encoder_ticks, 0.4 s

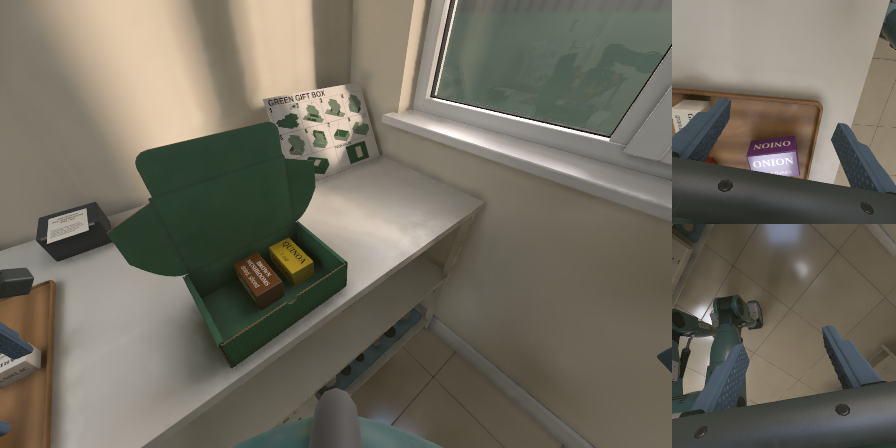R joints 108 105 -83 136 -75 110 34, 235 -395 198, -1 0 -100, 0 -100 0, 70. L joints 119 112 -110 136 -92 102 -33, 240 414 116, 1 -1 -100, -86 -52 0, 95. Torso joints 339. Base. Head 0 39. Camera 115 0 478, 78 0 -63, 0 -100 0
3277,3240,1104,3594,1198,3304,2433,70,3400,3325,797,3596,999,3207,1668,95,339,0,0,2048,2048,2492

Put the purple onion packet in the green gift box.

3277,3240,1103,3594,1197,3304,2433,70,3217,3496,931,3512,967,3145,1673,95,339,0,0,2048,2047,2492
